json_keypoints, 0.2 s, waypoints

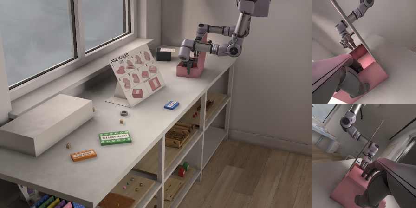R 380 -144 864, 3 54 -84, 4 84 54, 51, tips 15 14 124, 23 80 125, 5 79 125, -11 40 67, -27 37 60. L 395 82 821, 2 -20 -98, 5 98 -20, 8, tips 15 -34 124, 21 -56 123, 5 -58 124, -12 -45 57, -28 -40 51. Base. Camera -43 2796 1793, 22 -89 -41, -97 -24 1
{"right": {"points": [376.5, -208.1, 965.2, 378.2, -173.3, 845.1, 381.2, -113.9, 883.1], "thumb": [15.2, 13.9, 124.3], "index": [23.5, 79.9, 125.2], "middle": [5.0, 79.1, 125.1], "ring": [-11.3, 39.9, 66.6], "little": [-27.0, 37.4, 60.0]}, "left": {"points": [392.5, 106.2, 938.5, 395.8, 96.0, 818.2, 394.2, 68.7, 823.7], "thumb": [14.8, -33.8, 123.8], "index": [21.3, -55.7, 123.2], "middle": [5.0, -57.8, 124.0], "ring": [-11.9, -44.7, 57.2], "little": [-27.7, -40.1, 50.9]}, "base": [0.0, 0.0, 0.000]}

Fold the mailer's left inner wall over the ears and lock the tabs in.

{"right": {"points": [376.4, -169.8, 950.3, 376.9, -151.2, 828.6, 379.5, -99.7, 849.1], "thumb": [15.1, 22.5, 124.1], "index": [23.5, 74.9, 125.2], "middle": [5.0, 76.2, 124.9], "ring": [-11.3, 40.0, 62.4], "little": [-27.0, 37.5, 56.8]}, "left": {"points": [391.1, 109.0, 926.4, 390.4, 93.7, 807.0, 389.5, 74.2, 811.1], "thumb": [15.9, -38.4, 122.5], "index": [21.3, -51.8, 122.1], "middle": [5.0, -57.6, 123.9], "ring": [-11.9, -44.6, 59.1], "little": [-27.5, -40.0, 51.4]}, "base": [0.1, -0.1, 0.000]}
